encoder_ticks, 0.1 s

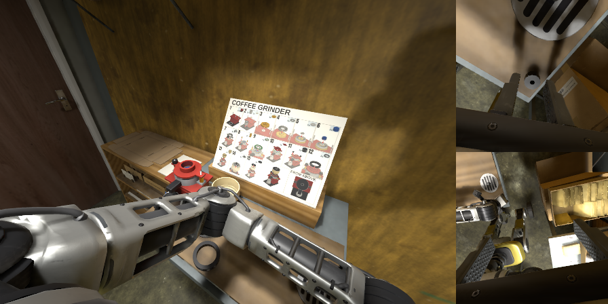R joints 169 48 -126 94 -40 116 -139, 301 -278 541, 0 0 -100, 0 -100 0, 110. L joints 59 -2 -93 94 59 -91 118, 283 -98 38, 0 0 -100, 36 -93 0, 34. Torso joints 474. Base. Camera 117 45 548, 72 43 -54, 51 -86 0
3974,2597,610,3119,1589,3362,463,110,2714,2022,993,3120,2717,1014,3389,34,474,0,0,2048

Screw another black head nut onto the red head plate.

3974,2597,610,3119,1589,3362,463,110,2706,2022,986,3111,2707,1025,3385,34,474,0,0,2048
